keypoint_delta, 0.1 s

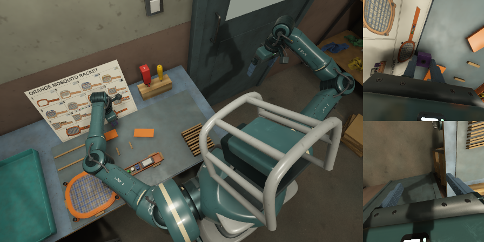R 375 664 611, 0 100 0, -88 0 -48, 110. L -332 937 475, 0 100 0, 60 0 -80, 33. Base. Camera 989, 3 89 46, 100 -3 0

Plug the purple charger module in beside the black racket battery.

R500500500 L514467488481501525520501473 B500500500
